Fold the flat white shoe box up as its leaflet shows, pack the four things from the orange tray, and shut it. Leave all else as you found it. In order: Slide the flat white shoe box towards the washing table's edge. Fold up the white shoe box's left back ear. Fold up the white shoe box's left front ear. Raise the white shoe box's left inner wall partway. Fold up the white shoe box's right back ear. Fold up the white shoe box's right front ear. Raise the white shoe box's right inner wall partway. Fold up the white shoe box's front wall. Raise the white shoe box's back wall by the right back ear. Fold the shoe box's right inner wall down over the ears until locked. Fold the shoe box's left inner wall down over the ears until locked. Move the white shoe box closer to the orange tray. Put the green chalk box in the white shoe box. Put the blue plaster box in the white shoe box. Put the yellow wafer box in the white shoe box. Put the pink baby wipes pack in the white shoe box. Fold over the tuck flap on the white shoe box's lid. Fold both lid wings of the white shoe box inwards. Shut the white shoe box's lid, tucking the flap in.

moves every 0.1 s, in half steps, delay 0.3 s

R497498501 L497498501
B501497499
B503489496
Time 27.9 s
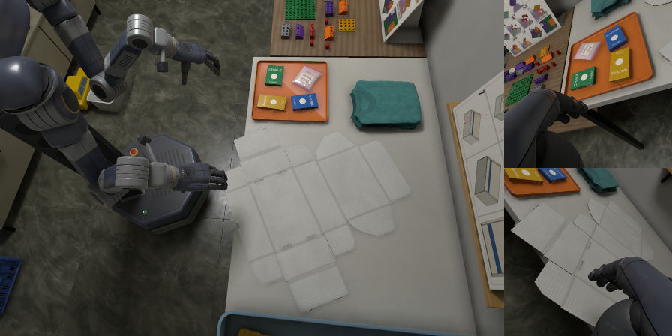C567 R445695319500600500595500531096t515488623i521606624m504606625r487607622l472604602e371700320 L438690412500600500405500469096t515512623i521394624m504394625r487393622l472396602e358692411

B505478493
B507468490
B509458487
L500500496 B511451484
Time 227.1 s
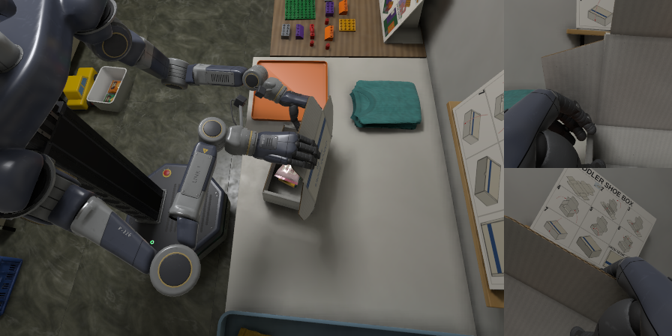C567 R516666327567574497572434477030t515526624i521569625m505571625r488568622l473577609e447647258 L526702363531564430407537492031t515476624i521431625m504430626r488430622l473428609e414697422

R502478501497500492500t501513497i500492499m500495499l500498500
R502482501497500492500t502521493i500487497m500493498
R503488499499500493500t503527489i500484495m500491497r500499500l500497500
R504492497498500495500m500493498r500498500
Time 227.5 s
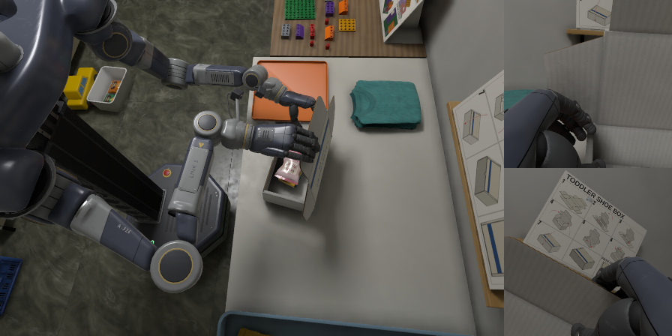C567 R516660328571570495567430478025t515530624i521569625m504571625r488566622l473576609e448644259 L526702363531564430407537492031t515476624i521431625m504430626r488430622l473428609e414697422

R504492497t501513494i499489497m500494499r500496500l500498500
R501492498499500497500i499488497m500496500l500498500 Lt495499499
Rt501513494i499486495m500496499r500496500l500498500
Rt501515493i500486495m500496499r500497500
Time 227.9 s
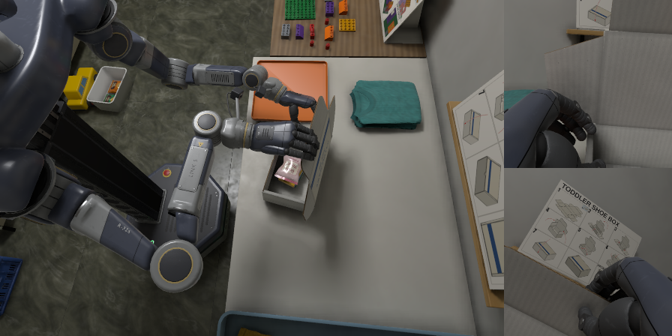C567 R517657327574567494564426479000t517548618i521560623m504561622r488564622l473573609e448644259 L526702363531564430407537492030t515476625i521431625m504430626r488430622l473428609e414697422

Rt501516492i500485494m500496499r500497500l500498500
Rm500496499l500498500
R497498501499500497500t501516492m500495499r500498500
R500500500496500487500i498484494l500498500
R503504499493500474500t501517492e501502503 Lt495500500
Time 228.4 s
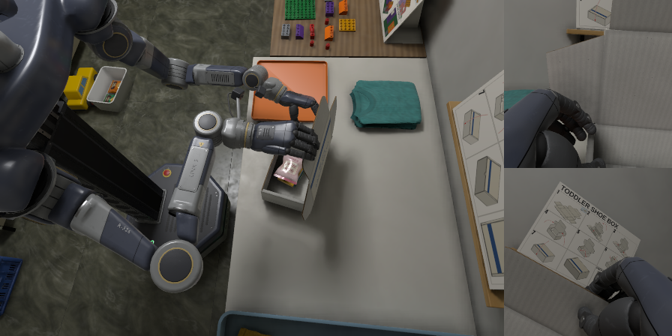C567 R517657327575566494564426479000t517547619i522559624m504559623r488559622l472571609e448644259 L526702363531564430407537492029t515475624i521431625m504430626r488430622l473428609e414697422

R504508497489500468500
R506510496489500468500t502518491i500484494m500495498r500495498l500498500
R509516496492500471500 Lt495501500
R512526495493500479500
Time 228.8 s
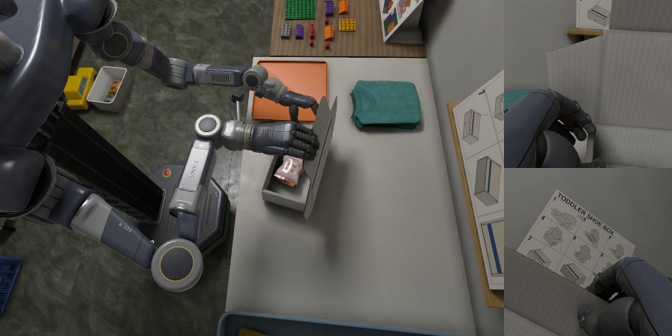C567 R518657327584553491551416483000t517547620i520559624m504558624r488558622l472569609e448645259 L526702363531564430407537492029t515474624i521431625m504430626r488430622l473428609e414697422

R509536496498500495500 Lt495502500
R504546497504500513500t501515493i499485494l500499500e498512504 Lt495503500
R498546499505502521500t500505498i499493498m500497499r501497499
R496538500505502521500t500499500i500500499m500499500r500498500l500501500
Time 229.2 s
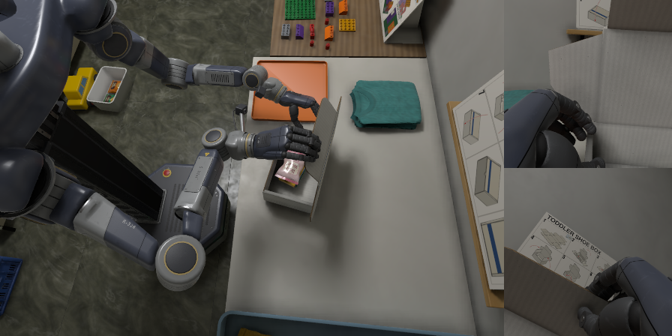C567 R520659326591539489538408488000t517548619i521560625m504559624r487558622l472567609e448648260 L526702363531564430407537492028t515474624i521431625m504430626r488430622l473428609e414697422

R493530501505500521500t500499499i500502500m500500499r500500499l500503500 Lt495504500
R490526502506500519500t500499499i500504500m500502499r500501499l500504500
R490524502506500519500t500499499i500504501m500503500r500502499l500505500
R493524501508500520500t500489501i500509500m500507500r500510499l500507500 Lt495504500
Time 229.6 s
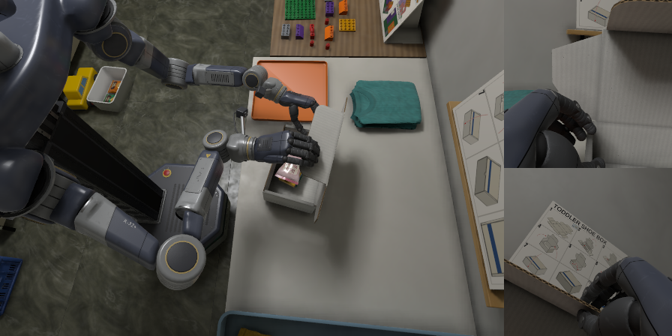C567 R519666327586550490548414484002t517543621i521560624m504561625r487561623l472567609e447650260 L526702363531564430407537492029t515474624i521431625m504430626r488430622l473428609e414697422

R496526500508500520500t499484502i500508500m500506500r501506499l500503500
R496526500506500519500t499482503m500505501r501506499l500499500
R496518500504500513500t499491502i500501501r501503499
Rm500500501r501501499
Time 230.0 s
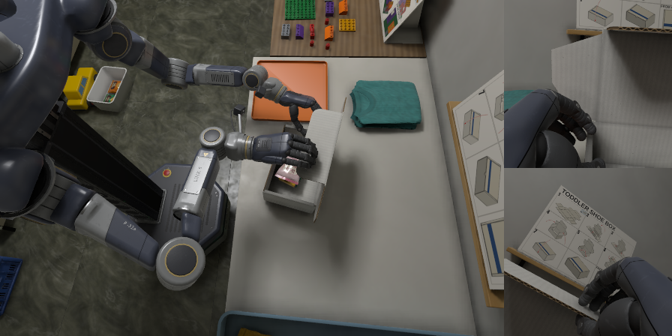C567 R517670327580560492558421481017t516536622i521567625m504569624r487569622l472574609e447651260 L526702363531564430407537492029t515475624i521431625m504430626r488430622l473428609e414697422

Rt500501500r500498500l501500500 Lt496504500
Ri500499500m500497500
R500508500m500496500 Lt496505500
R501514498m500495500r500498500
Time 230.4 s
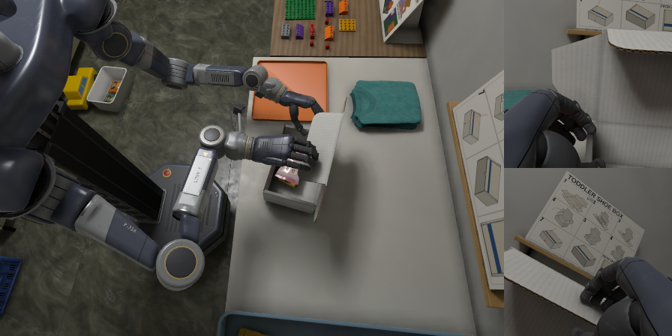C567 R516672328576565493562425479033t515524624i521570626m504575626r488572621l472572609e446652260 L526702363531564430407537492030t515475624i521431625m504430626r488430622l473428609e414697422

R503518499502500505500m500495500e501500503
R500488500505502516500m500494500e505482498
R491446500510502530500m500494499e508464493
R482432487515498532500m500496499
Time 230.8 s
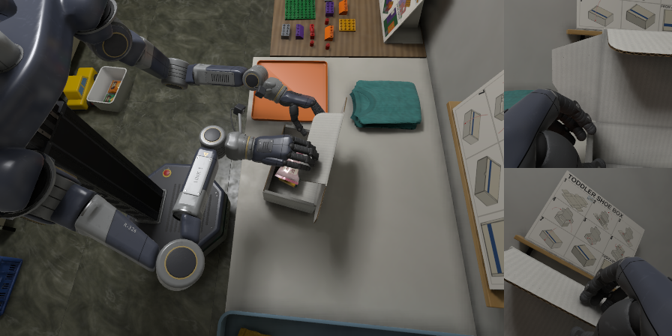C567 R517673327576565494563425479032t515524624i521569626m504574626r488570621l473572609e446652260 L526702364531564430407537492030t515476624i521431625m504430626r488430622l473428609e414697422

R473446469520494528500 L497502501
R466468447525490522500m500501500 L501474512t495504500
R462486429529488517500e425516409 L509438527
R460494419531488513500e405522405 L520432555t497501500
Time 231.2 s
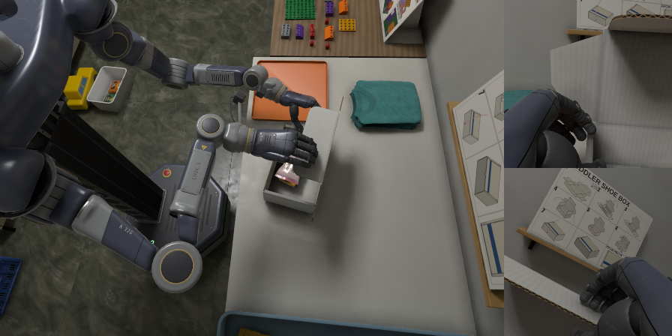C567 R514664326562578500576440473029t515524624i521569626m504568625r488570621l473572609e445646254 L526702364531564430407537492030t516476624i521431625m504430626r488430622l473428609e414697422

R460498419531488513500m500501500e390526411 L527450576t502498500
R462500420533488514500e383526425 L538460584t504496500
R466502420533488514500e380522440 L544462578499502502500
R479510418533490510500e383524457 L544466560496512507500
